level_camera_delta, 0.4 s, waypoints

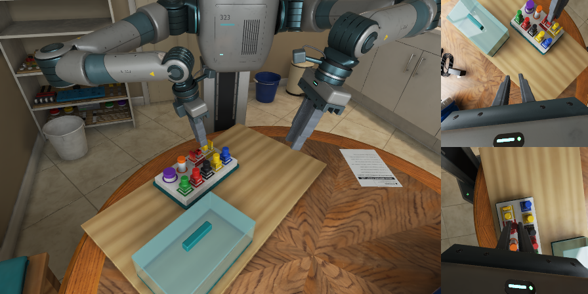R -46 493 670, 20 97 12, 51 0 -86, 18. L 195 384 526, -25 97 -4, -17 -1 99, 24. Camera 1382, 2 61 79, 100 -3 0

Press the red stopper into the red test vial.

R487522509486493521482 L518498486504500471500
